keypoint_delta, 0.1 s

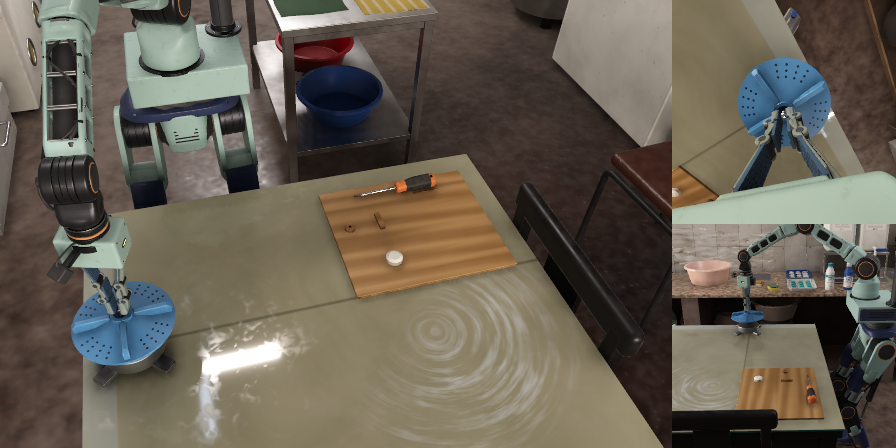R -364 865 664, 1 100 0, -100 1 4, 9. Base. Camera 1009, 1 71 71, 100 -2 0

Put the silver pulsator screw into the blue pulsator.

R500507500491500500509500500 B500500500
